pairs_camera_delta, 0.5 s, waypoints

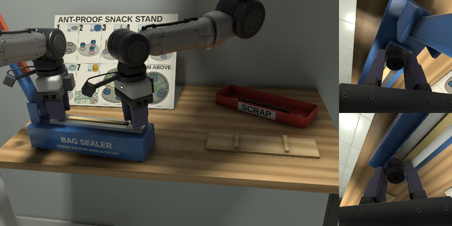R -81 11 836, 5 89 45, -53 -36 76, 34. L -282 -8 894, 5 89 46, 0 -46 89, 34. Base. Camera 488, -5 -89 -45

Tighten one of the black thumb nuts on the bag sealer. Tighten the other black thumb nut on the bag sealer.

R: position x=+0 y=-1 z=-1 rotation rx=-2.8 ry=-55.4 rz=-28.5 | L: rotation rx=-2.8 ry=-55.4 rz=-28.5 | base forward=+0 left=+0 turn_left=+0.0
